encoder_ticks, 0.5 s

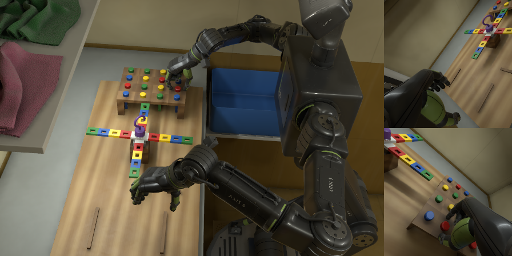R joints 26 63 -29 133 43 -82 51, 416 -266 103, 1 1 -100, 100 0 1, 21, tips 15 21 125, 15 72 125, 6 43 74, -10 40 66, -21 39 59. L joints 98 84 -84 113 93 -66 4, 437 354 231, 0 2 -100, -90 44 1, 66, tips 15 -6 124, 21 -87 125, 4 -87 125, -13 -87 121, -27 -87 110. Torso joints 433. Base. Camera 388 1103 1161, -2 -74 -67, -100 -3 6
2349,2766,1716,3561,2534,1114,2630,21,15,21,125,15,72,125,6,43,74,-10,40,66,-21,39,59,3166,3008,1093,3336,3109,1294,2091,66,15,-6,124,21,-87,125,4,-87,125,-13,-87,121,-27,-87,110,433,0,0,2048

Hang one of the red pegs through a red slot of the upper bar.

2352,2765,1717,3558,2536,1113,2628,7,15,32,125,15,63,126,6,43,75,-10,40,67,-20,39,60,3166,3008,1093,3336,3108,1295,2091,66,15,-6,125,21,-87,125,4,-87,125,-13,-87,121,-27,-90,109,433,0,0,2048
